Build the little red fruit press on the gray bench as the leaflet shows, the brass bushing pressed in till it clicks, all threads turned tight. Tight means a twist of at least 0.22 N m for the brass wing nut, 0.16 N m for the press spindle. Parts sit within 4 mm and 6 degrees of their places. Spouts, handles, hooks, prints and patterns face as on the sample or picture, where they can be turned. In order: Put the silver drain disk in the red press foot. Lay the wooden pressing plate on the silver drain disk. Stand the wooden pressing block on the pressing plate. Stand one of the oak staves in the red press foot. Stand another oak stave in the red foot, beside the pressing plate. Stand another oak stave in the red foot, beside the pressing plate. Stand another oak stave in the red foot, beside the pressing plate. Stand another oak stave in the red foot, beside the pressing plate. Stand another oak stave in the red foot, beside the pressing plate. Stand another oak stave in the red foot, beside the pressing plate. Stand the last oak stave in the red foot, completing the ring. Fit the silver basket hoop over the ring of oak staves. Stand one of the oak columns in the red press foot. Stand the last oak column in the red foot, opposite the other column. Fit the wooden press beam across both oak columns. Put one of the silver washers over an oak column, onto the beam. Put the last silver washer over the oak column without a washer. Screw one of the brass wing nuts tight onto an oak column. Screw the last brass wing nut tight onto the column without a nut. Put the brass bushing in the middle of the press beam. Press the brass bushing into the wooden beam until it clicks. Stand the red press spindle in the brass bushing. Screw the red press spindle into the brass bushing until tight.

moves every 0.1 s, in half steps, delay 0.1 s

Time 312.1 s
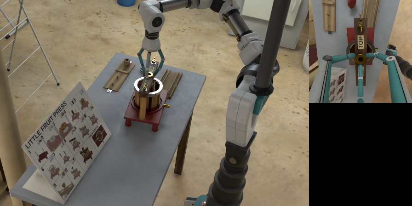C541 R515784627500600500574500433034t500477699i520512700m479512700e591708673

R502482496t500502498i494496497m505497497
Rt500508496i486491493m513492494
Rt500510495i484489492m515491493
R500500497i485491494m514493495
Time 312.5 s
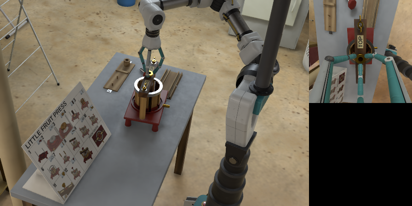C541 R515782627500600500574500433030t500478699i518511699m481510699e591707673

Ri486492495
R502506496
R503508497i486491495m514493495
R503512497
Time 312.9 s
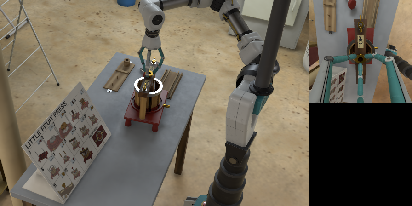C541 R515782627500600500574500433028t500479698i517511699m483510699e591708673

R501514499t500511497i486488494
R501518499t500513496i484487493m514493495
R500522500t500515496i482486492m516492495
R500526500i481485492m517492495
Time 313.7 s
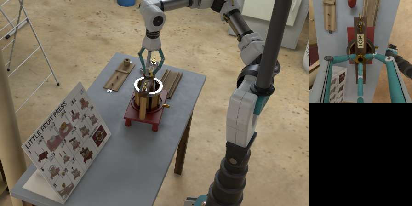C541 R515783626499600499574500433027t500479698i517511698m484509696e591709674

R501532501
R501536501
R501540501
R501542501
hold
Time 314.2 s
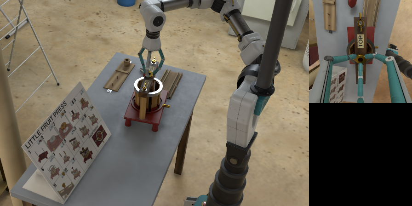C541 R515784626498600499574500433027t500479698i518511698m485509694e591709674

hold
hold
R503546503
R503550503
R503550503
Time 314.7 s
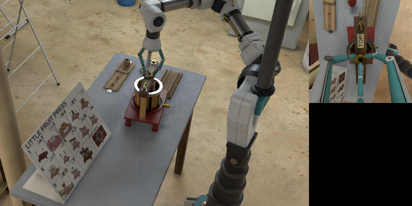C541 R515784626498600499574500433027t500478698i519510698m485508693e591710674

hold
R501548504t500517495m516491499
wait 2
R501538504t500516496i479489494m514492501
R501530504t500515496i480490494m513493501
R501520504t500514496i481490494
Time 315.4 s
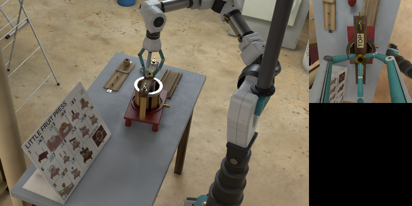C541 R515784626498600499574500433028t500478698i519510698m485508693e591710674

R501510504i482490495m512493501
R503502503
R503494503t500510498i487493497m509495500
R503492500t500503499i496497498m504498499
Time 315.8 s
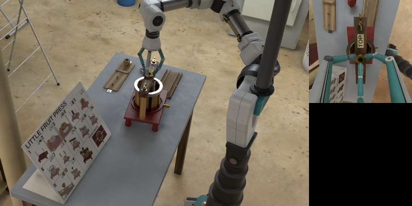C541 R515783626500600499575499433028t500479698i518511699m484509696e591709674

R503490500t500499500i501500499m501499498
R503488497t500497500i502500499m500500498
hold
R502494496i501500500
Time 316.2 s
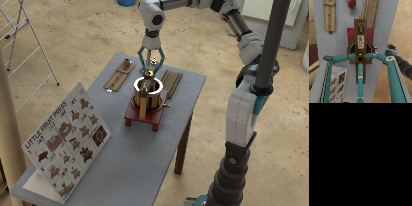C541 R515782627500600500574500433030t500476698i520512698m484509694e591708673

Rt500498500i503501500m497502502
R500502497t500497501i504502501m495503504
Rm494504504
R502504496t500498501m495503503
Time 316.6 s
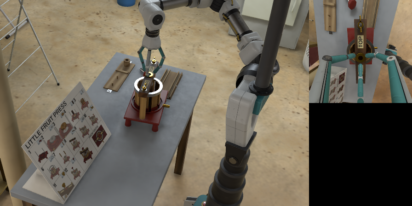C541 R515782627500600500574500433039t500473699i523513699m479512698e591708673

R502506496
R502512496
R501514499t500503500i498499500m502499500
R501512499t500505500i496498500m504498500
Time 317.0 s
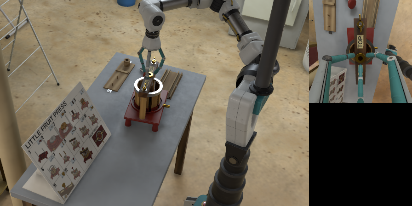C541 R515784627500600500574500433041t500473699i523513699m477514699e591709673

R500508497t500505500
Rt500505500i496498500m504498500
Rt500501500i496498500m504498500
Ri501500500m504497500
Rt500503499i497498499m503498499
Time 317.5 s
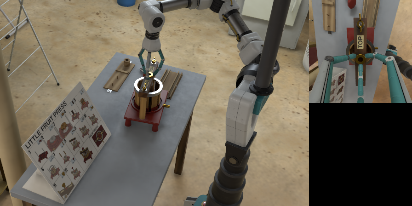C541 R515784627500600500574500433032t500477700i520511700m481511700e591709673

R500498497t500510497i490495497m508495497
R501494499t500515496i483491495m514491495
Rt500511497i487493496m511493496e506494500
hold
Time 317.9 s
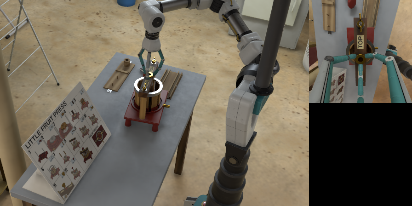C541 R515784627500600500574500433030t500479699i519511699m482511699e591709673

hold
hold
hold
hold
hold
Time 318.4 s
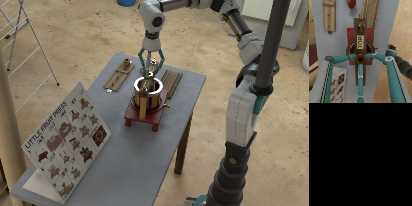C541 R516784627500600500574500433030t500479699i519511699m482511699e591708673

R502496496
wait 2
R502498496t500505499i494496498m506497498
R502500496t500499500i500499500m500499500
R502494496i501500500m499500500
R502488496t500502500i498499500m501499500
R502482496t500507498i492496498m507497498
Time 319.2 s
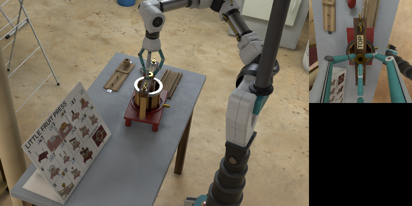C541 R516784627500600500574500433033t500477699i520511699m480511699e591708673

R500482497t500512497i487493496m513493496
R500486497m513493496
R500490497i487492496m513492496
hold
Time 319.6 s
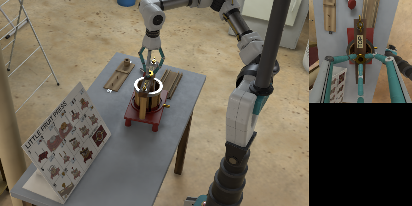C541 R516782627500600500574500433030t500479699i519512699m482511699e591707673

Rt500511497i485491495m514491495
R502500496t500512496i484490494m516490494
Rt500513496i483489494m517490494
R500506497
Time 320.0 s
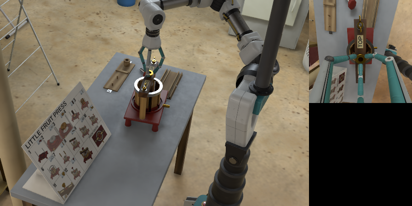C541 R516781627500600500574500433030t500479699i519511699m482511699e591707673

R501508499
R501512499
R501512499
R502514496
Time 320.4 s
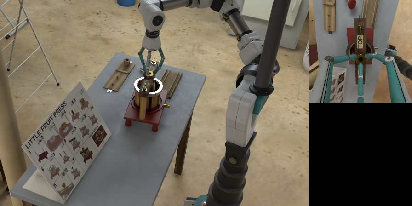C541 R516783627500600500574500433029t500479699i519511699m482511699e591708673

R502512496
R502514496
R502516496
hold
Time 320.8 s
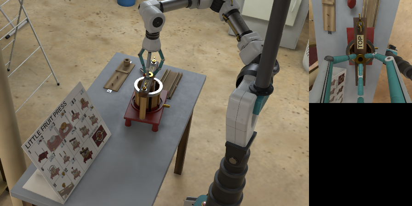C541 R516785627500600500574500433029t500478699i519510699m483510698e591709673

Ri482492494m515491495
hold
hold
R500518497
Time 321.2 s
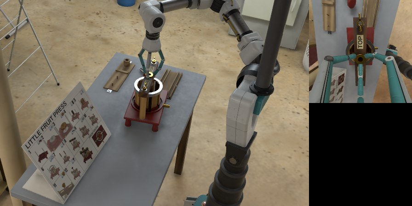C541 R516785627500600500574500433029t500478699i519510698m483510698e591709673

R500522497
R500524497
R500528497
hold
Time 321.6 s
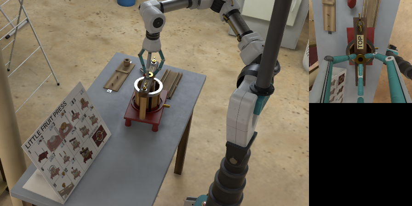C541 R516785627499600500574501433029t500479698i519510698m483510698e591709673

hold
R500534497
R500538497
R500540497
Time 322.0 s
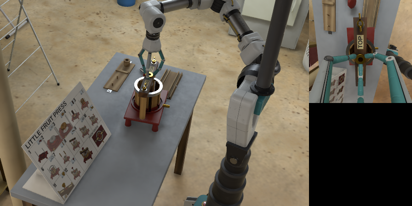C541 R516785627499600500574501433029t500479698i519510697m483511698e591709673

R500540497500498497500
hold
hold
R500530497
R500520497
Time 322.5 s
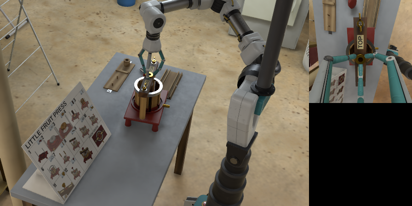C541 R516785627499600501574501433029t500479698i519510697m483511697e590709673

R500510497
R502500496
R502490496
R502482496t500510498i487493497m512492497
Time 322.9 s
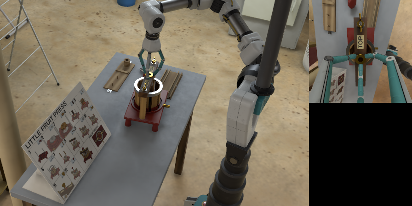C541 R515785627500600500575500433029t500479698i519511698m483511698e590709673

R502480496t500504499i496497499m504498499
R503480494t500500499i500500499m500500499
R504484496t500499499i501500499m499501499
R503490497t500498499i501501499
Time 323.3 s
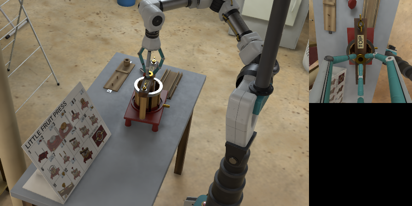C541 R515782627500600500575500434032t500478698i520512698m481512698e591708673

Rt500498500i501501500m499500500
Rt500498501m498501501
R500502497t500497501i502501501m497502501
Ri502501501m497502501
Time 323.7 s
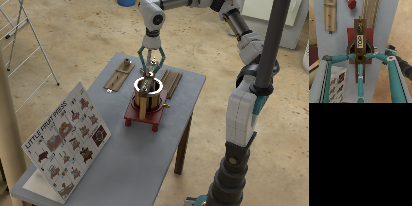C541 R516781627500600500575500434036t500475698i521512698m480512698e591708673

R500506497t500498501i502501501m497501501
R500506497i502501501
R502510496
R503512497t500502500i498499500m502499500
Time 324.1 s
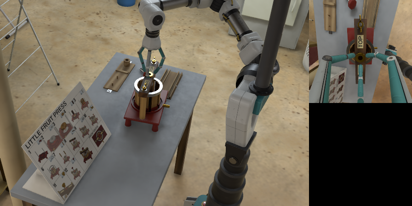C541 R515782627500600500575500434041t500473699i523514699m477514700e591708673

R503512497t500505500i496497500m504497500
Rt500505500m504497500
R500504497t500505500i496498500m504497500
Rt500499500i496498500m504498500
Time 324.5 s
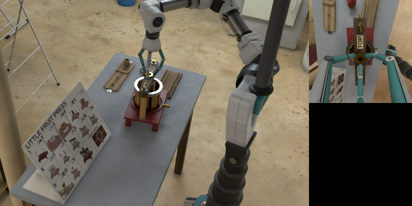C541 R516784627500600500575500434033t500476700i520511699m480511700e591709673

Rt500501500i499500500m501500500
Rt500507498i493496498m507496498
R500496497t500513496i487493495m513493495
R500494497t500516495i482490493m518490493
hold
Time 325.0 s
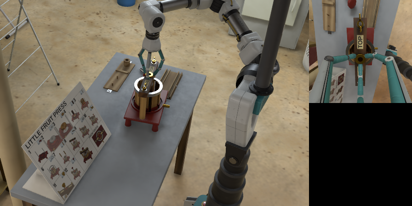C541 R516784627500600500575500434030t500478699i518511699m482510699e591709673

Rt500514496i483489494
hold
R502496496
hold
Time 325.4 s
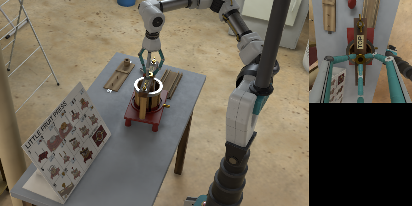C541 R516784627500600500575500434029t500478699i519510699m482511699e591709673

hold
R500498497t500507498i491495497m508494497
R500500497t500499500i499500500m500499500
R500494497i501500500m499500500
R502488496t500501500i498499500m502499500
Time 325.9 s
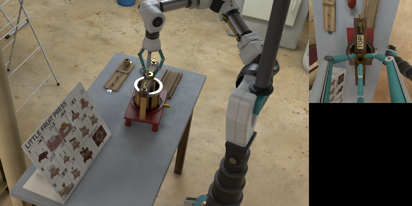C541 R516784627500600500575500434033t500476699i520511699m481511699e591709673

R502482496t500508498i491495497m509495497e508490500
R502482496t500513497i484491495m516491495
R500486497t500514496i482489494m518490494
R500488497
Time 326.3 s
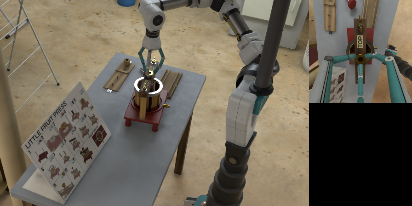C541 R516782627500600500575500434030t500478699i519511699m482511699e591707673

R500494497i482490494
hold
R502500496
R502502496
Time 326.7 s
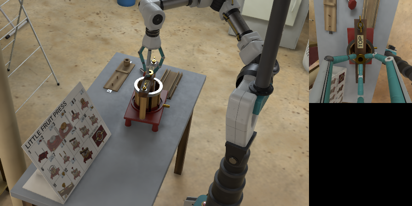C541 R516781627500600500575500434030t500478699i519511699m482511699e591707673

R503506497
R501508499
R500512497
R500512497
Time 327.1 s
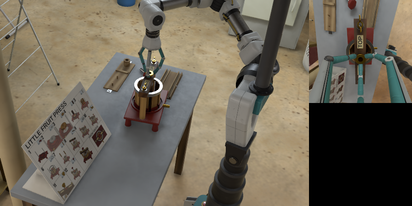C541 R516783627500600500575500434030t500478699i519511699m482511699e591708673

R502512496
R502512496
R502512496
R502514496
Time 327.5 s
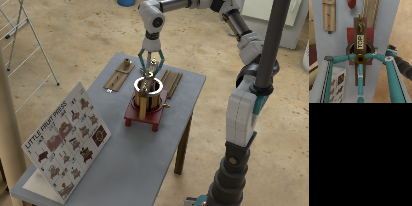C541 R516785627500600500575500434029t500478699i519510699m483510699e591709673

R500514497
hold
hold
R500518497
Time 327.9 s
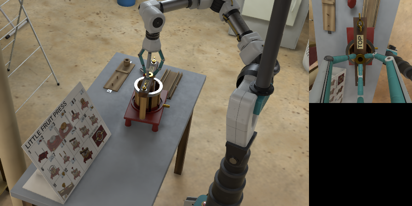C541 R516785627500600500575500434029t500478699i519510699m483510699e591709673

R500522497
R500526497
R500528497
hold
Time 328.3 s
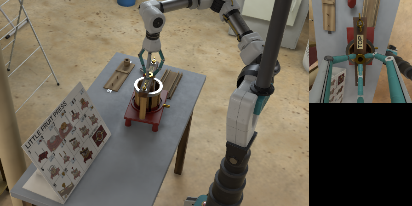C541 R516785627500600500575500433029t500477699i519510698m483510698e591709673

hold
R500534500
R500540500
hold
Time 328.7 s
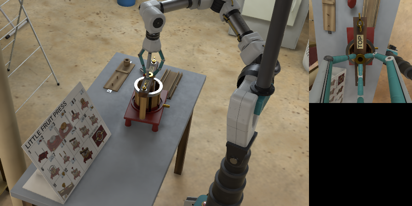C541 R516785627499600500575501433029t500478698i519510698m483510698e591709673

hold
hold
R500530497
R500522497
R501510499
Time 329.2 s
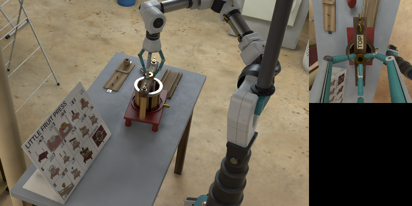C541 R516785627499600500575501433029t500478698i519510698m483510698e590709673

R501500499
R501490499
R503482497t500510497i487493496m512493496
R502480496t500503499i496497498m504497498
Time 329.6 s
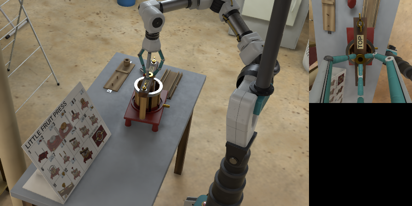C541 R516784627500600500575500434030t500478698i519511699m482511699e591709673

R503480494t500499500i501500499m500500499
R502484496t500498500i501500499m499500499
Rt500498500i501500500m499500500
Rt500498500i502501500m499501500
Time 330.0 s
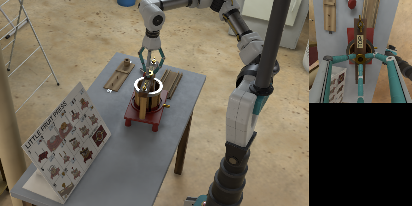C541 R516782627500600500575500434034t500476698i521511698m481511698e591708673

Rm497502500
R500500497t500498501i502502501m496502501
R500502497t500498501i502502501
R500506497m498501501
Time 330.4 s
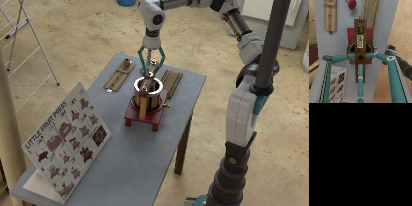C541 R515781627500600500575500434039t500474699i523513699m478513699e591708673

R503508497
R503512497
R503512497t500503500i498499500m502499500
R500510497t500505500i496498500m504498500
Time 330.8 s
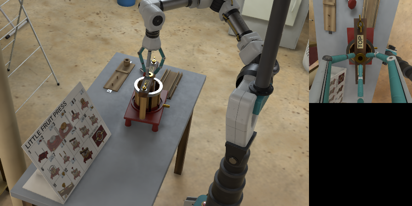C541 R516783627500600500575500434041t500473699i524514699m477513699e591709673

R500506497t500505500
Rt500505500i496498500m504498500
Rt500499500i496498500m504497500
R502500496i496497500m504497500
